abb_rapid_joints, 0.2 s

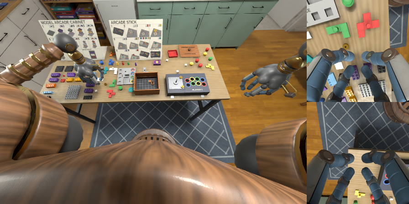R joints 95 89 -89 125 89 -92 -27, 448 -524 999, 0 0 -100, 55 84 0, 30, tips 0 -25 178, 25 0 179, 0 25 179, -24 0 178. L joints 89 77 -94 126 78 -95 77, 473 455 920, 0 0 -100, -76 -64 0, 30, tips 0 25 179, 24 0 179, 0 -24 179, -24 0 179. Torso joints 298. Base. Camera 75 3 1522, 41 5 -91, 11 -99 0
T_ROB_R: MoveAbsJ [95.4,88.6,-89.1,125.1,89.4,-91.9,-27.1], vmax, fine, tool0;
T_ROB_R: g_MoveTo 30.4;
T_ROB_R: Set_thumb [0.0,-24.7,178.5];
T_ROB_R: Set_index [25.0,-0.1,178.5];
T_ROB_R: Set_middle [0.3,25.2,179.0];
T_ROB_R: Set_ring [-24.5,-0.2,178.2];
T_ROB_L: MoveAbsJ [88.7,77.2,-94.1,126.0,77.6,-94.5,77.5], vmax, fine, tool0;
T_ROB_L: g_MoveTo 29.6;
T_ROB_L: Set_thumb [0.0,24.9,179.1];
T_ROB_L: Set_index [24.2,0.0,178.6];
T_ROB_L: Set_middle [0.0,-24.2,178.9];
T_ROB_L: Set_ring [-24.2,0.0,178.6];
Set_torso [298.1];
Set_base [0.0,0.0,0.0];

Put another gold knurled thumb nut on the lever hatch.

T_ROB_R: g_MoveTo 30.3;
T_ROB_R: Set_thumb [0.0,-24.8,178.5];
T_ROB_R: Set_index [25.1,-0.1,178.5];
T_ROB_R: Set_middle [0.4,25.3,178.8];
T_ROB_R: Set_ring [-24.4,0.2,178.1];
T_ROB_L: MoveAbsJ [87.9,76.8,-94.7,124.9,76.7,-94.1,76.3], vmax, fine, tool0;
T_ROB_L: g_MoveTo 29.7;
T_ROB_L: Set_index [24.6,0.0,178.7];
T_ROB_L: Set_middle [0.0,-24.6,179.0];
T_ROB_L: Set_ring [-24.6,0.0,178.7];
Set_base [0.0,-0.2,0.0];
